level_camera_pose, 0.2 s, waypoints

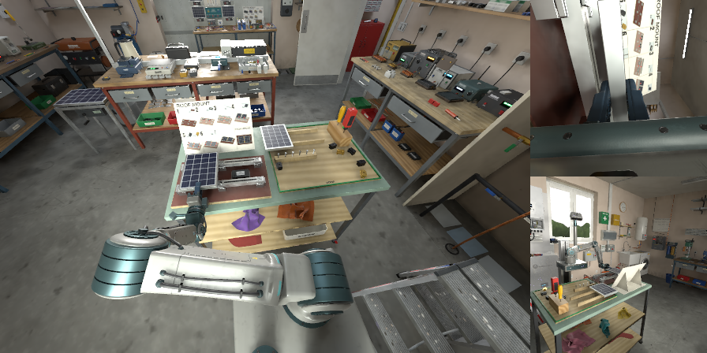R -303 647 496, -14 0 99, 0 -100 0, 17. Base. Camera 738, 0 76 65, 100 0 0
R424662374486500599500400500017 B500500500

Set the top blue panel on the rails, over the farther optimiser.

R424661374486498599500400498000
